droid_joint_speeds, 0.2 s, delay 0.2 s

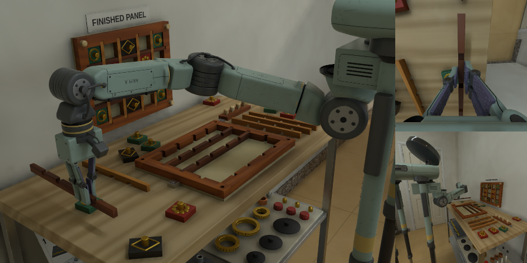R joints -19 104 -89 66 -78 96 -91, 612 498 73, 1 0 -100, 7 100 0, 11. Torso joints 619. Base. Camera -95 995 548, 57 -73 -38, -79 -61 -3

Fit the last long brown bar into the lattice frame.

[0.51, 0.08, 0.09, 0.77, 0.13, -0.08, 0.99, 1.00, 0.000, 0.000, 0.000, 0.00]
